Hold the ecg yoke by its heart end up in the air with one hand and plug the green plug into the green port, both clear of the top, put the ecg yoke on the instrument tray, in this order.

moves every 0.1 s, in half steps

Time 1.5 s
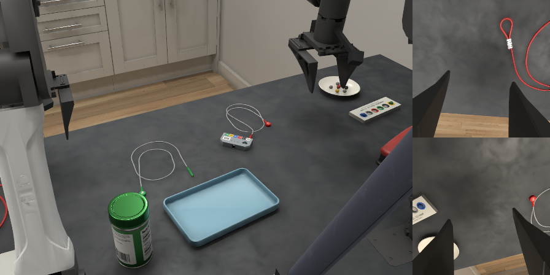C536 R565614451500600498406499465075 L426615400501600498406500466075

R500500500500500500487 L500500500500500500460
R479504491502490502500 L520504505500500498460
R446510478506474506500 L553508512498500496460
R417518464511460509500 L582514520496498494479
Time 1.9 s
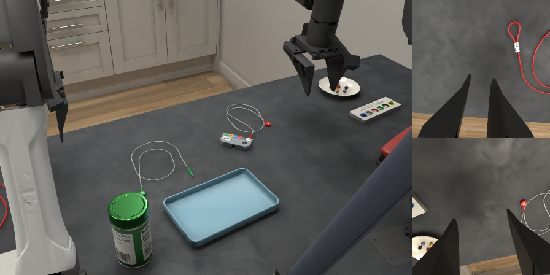C536 R558616449498600501411498455062 L432616402503600497406502466022

R399520455515452511500 L598518527496498494500
R394522451515448511500 L604522529494498494500
R392522451513448511500 L606524527494498494500
R392528449513448511500 L608524526494498494500
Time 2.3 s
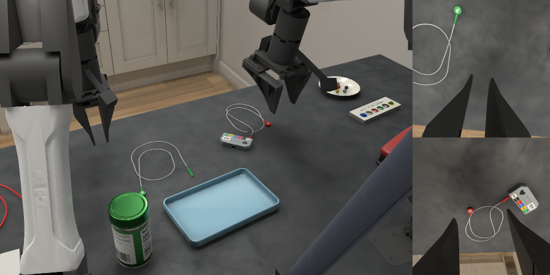C536 R538621440488599508432498427062 L452620407507600494407504464022

R394534449513448513500 L608524524492498495500
R406544452511450513500 L606526527492498495500
R423554463511454511500 L606530525492498495500
R448546474507466508500 L581524518
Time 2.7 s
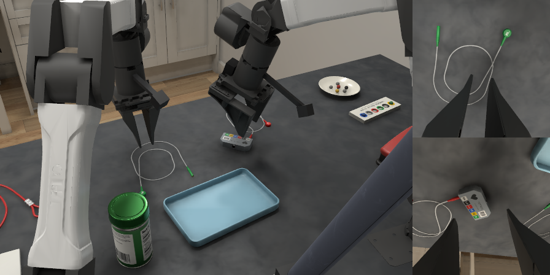C536 R520629432477597511458500409062 L472625412510599489407506463022

R475528486 L543514509496500498500
hold
hold
R502506502500498500492
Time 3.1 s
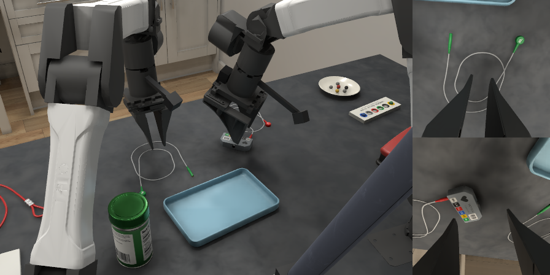C536 R519631431476596510462500407062 L475626412511599488407506463022

R501516512498494498500
R502528522496490494500
R502538530496488494500
R504542530496486494500
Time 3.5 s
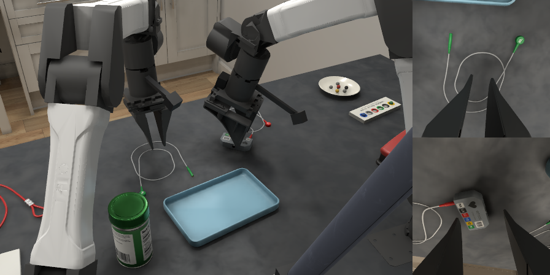C536 R519636435478597506468499405054 L475626412511599488407506463022

R504542522
R503538516
R503526508
hold
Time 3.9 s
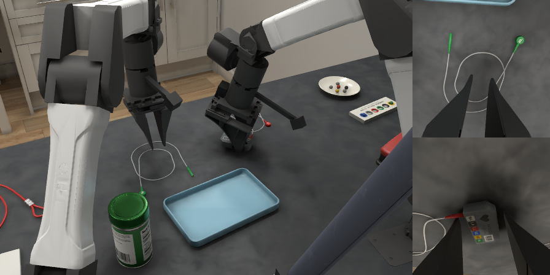C536 R520642438479598506471499404054 L475626412511599488407506463022

hold
hold
R502506500498498500472
hold
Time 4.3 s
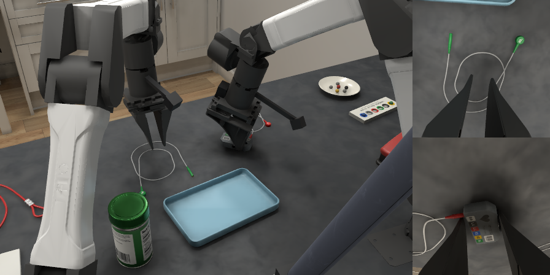C536 R520642438478598505472499404034 L475626412511599488407506463022

hold
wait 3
R501476484
R500446466498494500500
R500426446500486502500
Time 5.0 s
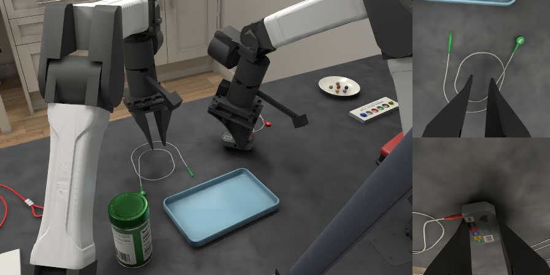C536 R520638435480598504473498404034 L475626412511599488407506463022

R495424430502480504500
R494434414502476506500
R499448406500476506500
R503462398498476502500
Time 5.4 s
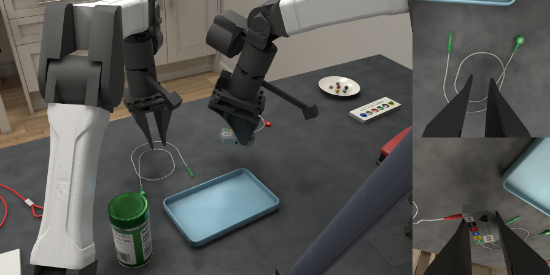C536 R519626420476597502488499401034 L475626412511599488407506463022

R503466394498476502500 L506502504
R500470392498476502500 L536508528504498498500
R503470394498478502500 L564518548506496496500
R503476402500480502500 L570538531496496496500
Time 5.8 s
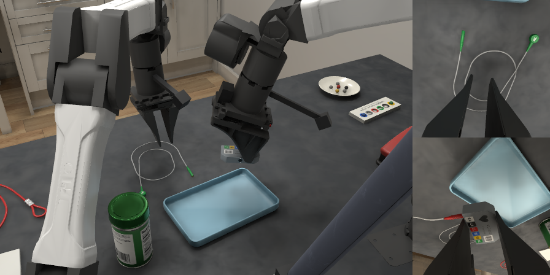C536 R519620399474597496505497400034 L481627417512599491408508462022

R504480414500482502500 L556550504484496499500
R504488446 L529538490
R504494476500496500500 L512518495
hold
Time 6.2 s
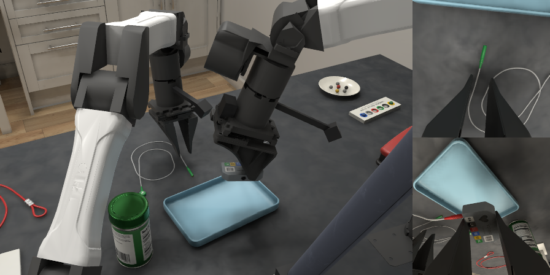C536 R519618388474596494513497401034 L488634417512598484409505460022

hold
L502500500498500500500
hold
hold
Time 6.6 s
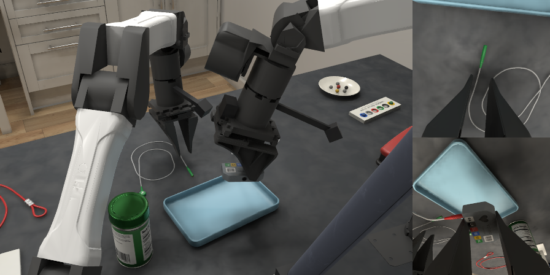C536 R519618388474596494513497401034 L488634418512598484408505460022

hold
hold
L508510499500500500496
L512518497498502500500
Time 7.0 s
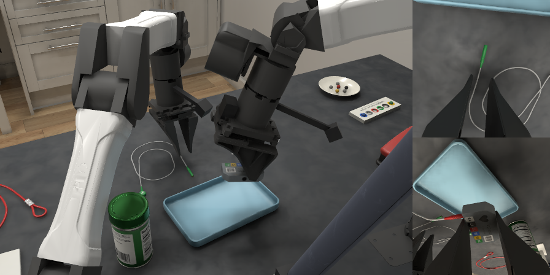C536 R519618388474596494513497401034 L489634418512598484408505460022

L512526493494504500500
L509526491492504501500
L509528491492502501500
L507526489492502501500
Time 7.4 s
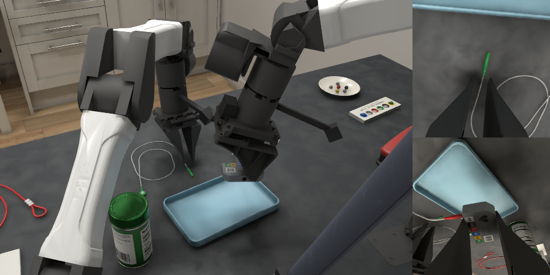C536 R519618388474596494513497401034 L490639416511597480408503462018

L503524486492502501500
L499520482492502501500
L499514486492500501500
hold
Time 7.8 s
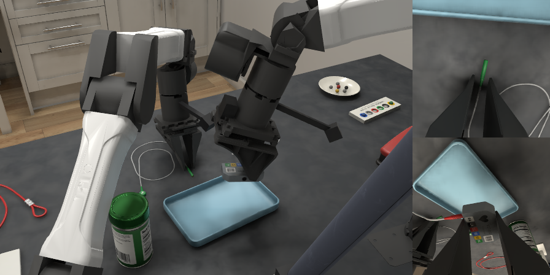C536 R519618388474596494513497401034 L490641415511597477408501462018

L503508490496502500482
hold
hold
L497510490494500502500
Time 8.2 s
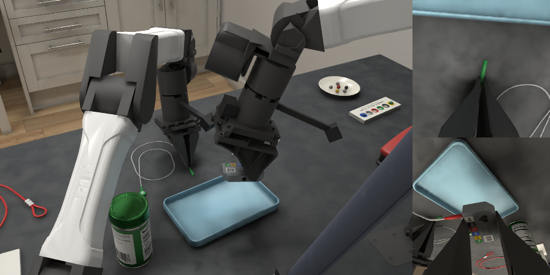C536 R519618388474596494513497401034 L490641415512597477408502462004

hold
hold
L499508492
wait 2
R502494502 L505484512505506488500
L510458529514512471500
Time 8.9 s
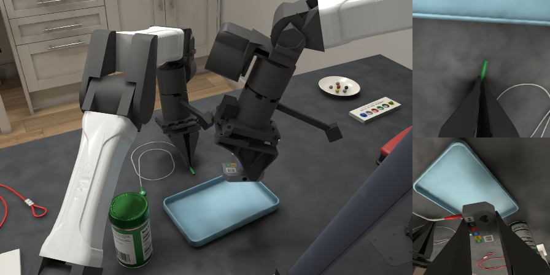C536 R520618388474596493513497401034 L491639416516596478407507464004

L514432533521518452500
L510418521524522442500
L504408496522526436500
L504406468518526437500
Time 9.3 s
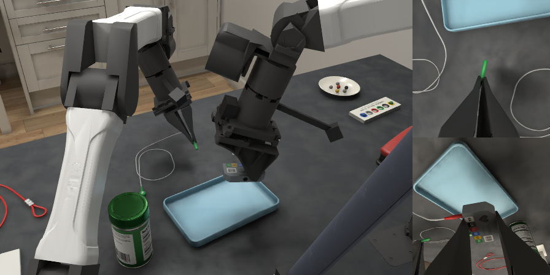C536 R520618388474596493513497401034 L493624418549586485413547482004

L509412427510524437500
L517426395502520438500
L530454390496514444500
L539478403495508454500
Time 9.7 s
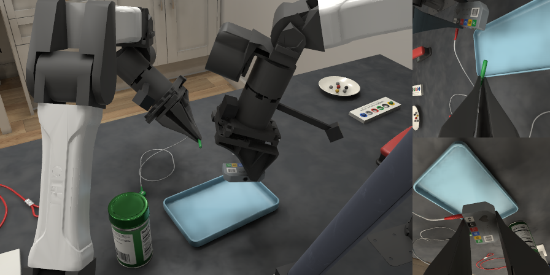C536 R520618388474596493513497401034 L498613399577560478437577492004

L528492442496504472500
R498494504 L512496475499502488500
L504496496
hold
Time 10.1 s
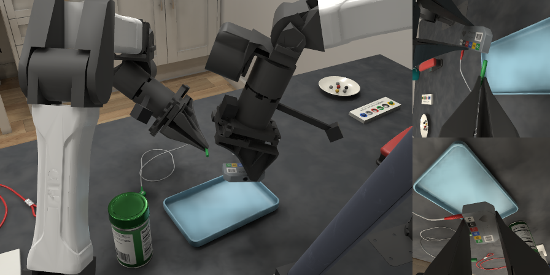C536 R520618388474596493513497401034 L500612394581554477443582492004

hold
L512506505504500498500
L525514512506500496500
L535516512510500495500
L536516505510500495500
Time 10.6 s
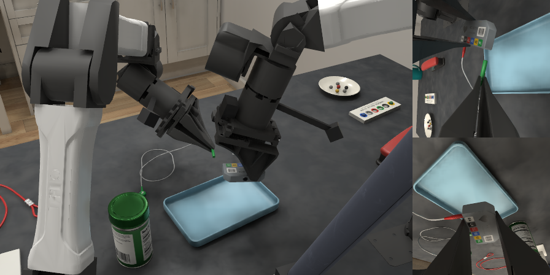C536 R520618388474596493513497401034 L504614396582553479445583495004

L534514494506500496500
L527510486
L517502487
hold
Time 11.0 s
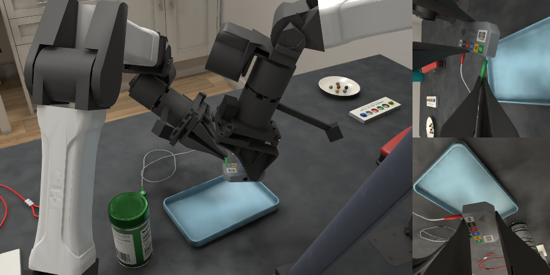C536 R520618388474596493513497401034 L509617394583552480446584497004

hold
hold
L502496496
L501496492498500500500
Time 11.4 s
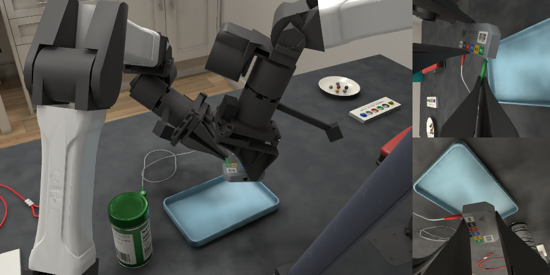C536 R520618388474596493513497401034 L509617394583552480446584497004

R499494508504502502500 L503496486
R497492514506502504500 L505496484496502500500
R495492512 L505496486
hold
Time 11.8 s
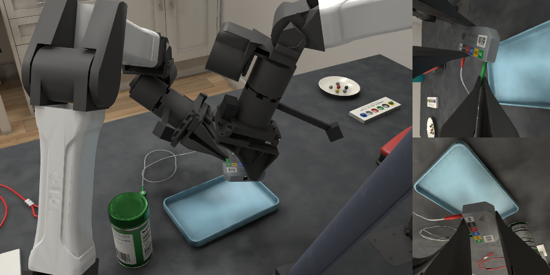C536 R520618388474596494513497401034 L509617393583552480446584497004

hold
R499494512504502502500 L503494484494502500500
R501496512 L503490484
R501496512506502500500
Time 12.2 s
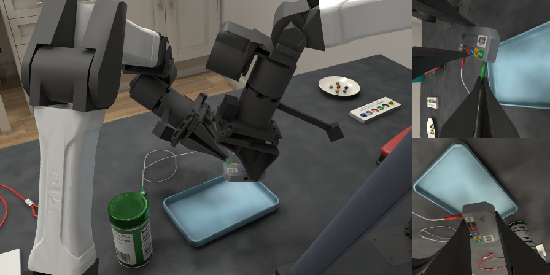C536 R520618388474596494513497401034 L509617393583552480446584497004

hold
L503492486494502498500
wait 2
R499498514506504502500 L505490486
R497498514 L505488488
R497498514506502502500
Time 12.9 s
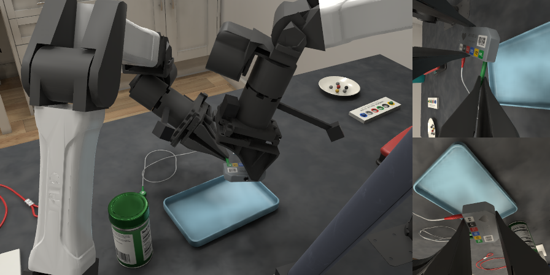C536 R520618388474596494513497401034 L509616393583552480446584497004

hold
hold
R494494526510504503500 L505492480490502501500
R489492539517508507500 L506494470486502501500
R486488553523510508500 L507490459480504501500
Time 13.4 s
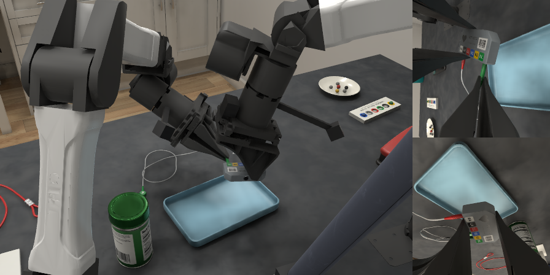C536 R520618388474596494513497401034 L509616392583552480446584496004

R481486570531514510500 L508488447474504502500
R480484584537516511500 L509484433466506502500
R477480598543518513500 L511482423460506503500
R476478608547522513500 L510480415456508505500
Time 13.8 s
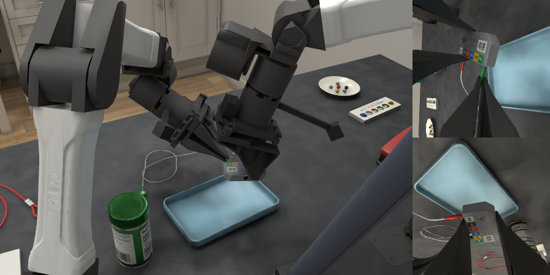C536 R519618389473596495512499401034 L509616391583552479446584495004

R476476616551524512500 L512478409454508505500
R476476614 L512478411
R478476610 L510480415
R482482585537516509500 L507488433464506505500
R488490559525510506500 L507494453476506504500
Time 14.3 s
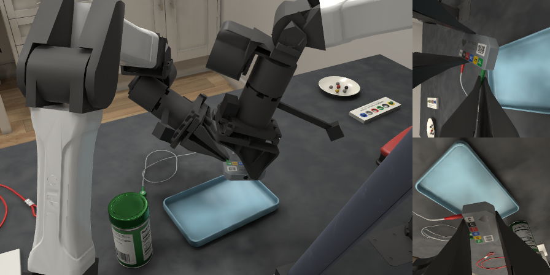C536 R520618388474596495513498401034 L509616391583552480446584496004

R494494534514506505500 L504498474488504501500
R499496510504502502500 L503502490496502500500
R502498494496498500500 L502504502504502500500
R505496484492496499500 L501504510508502499500
R505496482 L501504510508500499500
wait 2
R502496496496500500500 L504502502504502500500
R498496504500502502500 L504502496500504500520
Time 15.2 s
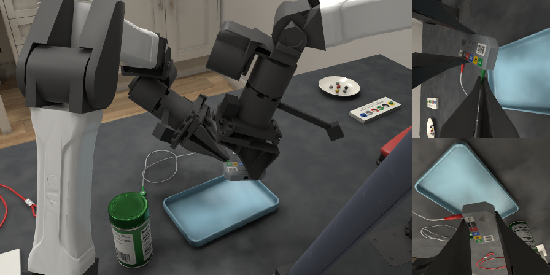C536 R520618388474596494513497401034 L509616392583552481446584496004

L502502496
hold
L502502500
L496500500502500502500
L470488508508500501500
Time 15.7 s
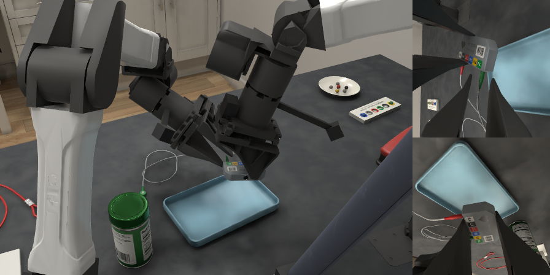C536 R520618388474596494513497401034 L509616391583552480446584497024

R496500502500496502500 L441476514514500501500
R480522505502478502500 L412470526520498501500
R465550511504458502500 L400476531522498502500
R461580515504444500500 L404486529522500502500
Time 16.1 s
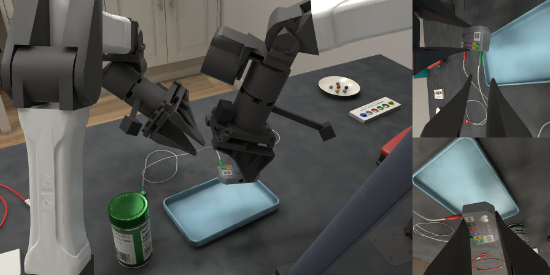C536 R517622389474596492527499404034 L494612395582555487445583506024

R467594512504440500500 L417496522518500501500
R476594506502452502500 L447500514
R484582505502470502500 L476502506
R492552501500484502500 L492502503500500502500
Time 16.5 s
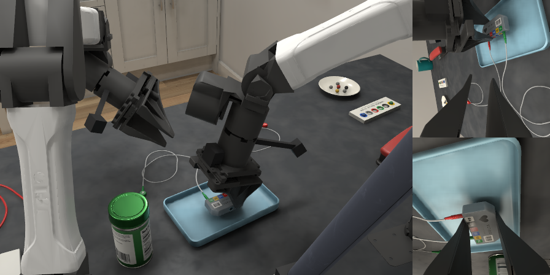C536 R512639390478597486556501417034 L483611398582556491445583512024

hold
hold
L498500502
hold
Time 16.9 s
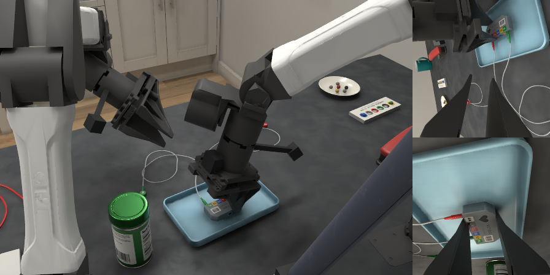C536 R512640390478597486558501419034 L483611398582556491445582512024

R498512498500500500514
hold
hold
hold
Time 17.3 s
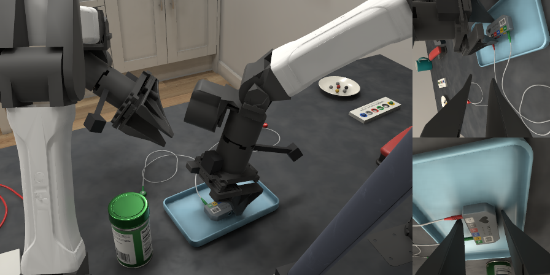C536 R511641390478597486558501419048 L483611398582556491445582513024

R500504502
R500484502
R504458502
R511430507
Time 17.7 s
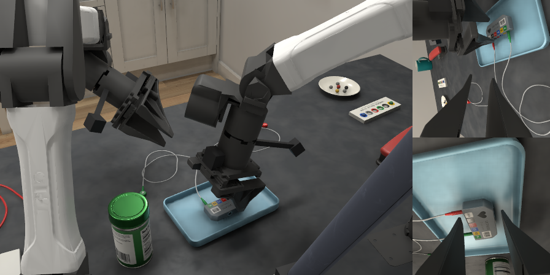C536 R513637391479597486558500419048 L483611398582556491445582513024

R519416511
R527422512
R531436510
R523462506
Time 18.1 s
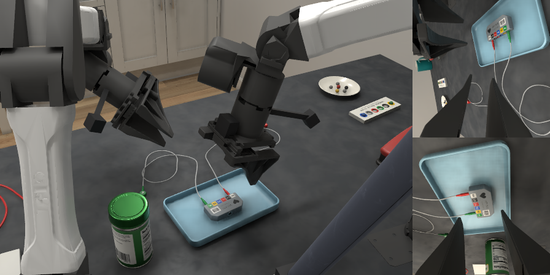C536 R518623393478597486558501419048 L483611398582556491445582513024

hold
hold
R500496500
hold
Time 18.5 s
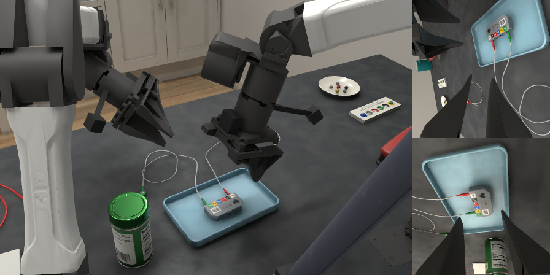C536 R518622393479597486558501419048 L483611398582556491445582513024

hold
hold
hold
hold
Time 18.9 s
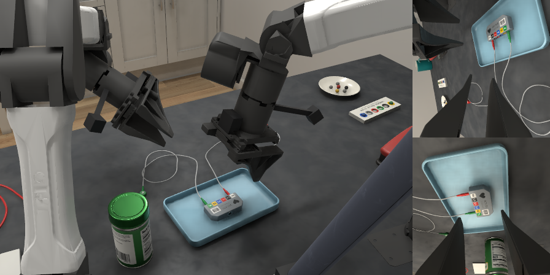C536 R518622393479597486558501419048 L483611398582556491445582513024

done
